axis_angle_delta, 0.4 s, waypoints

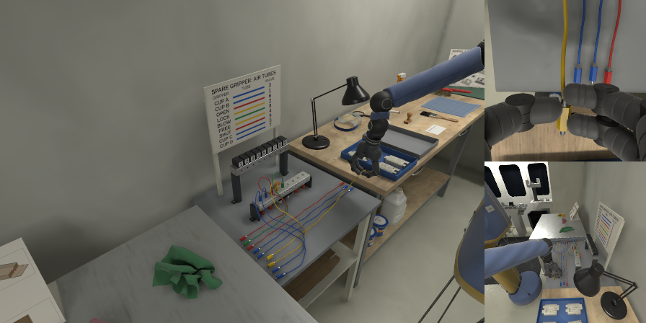R 613 -437 129, 12 -2 -99, 99 -9 13, 2, tips 0 -14 159, 15 7 161, -15 13 160. Base. Camera 176 684 941, 63 -55 -54, -69 -72 -7

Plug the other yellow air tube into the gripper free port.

position: 1.8 0.5 8.3; rotation: 0.75 -0.66 0.06 9.3; gripper: 0.0; thumb: 0.0 1.2 -0.7; index: 0.0 -1.0 -0.6; middle: 0.0 -1.1 -0.6
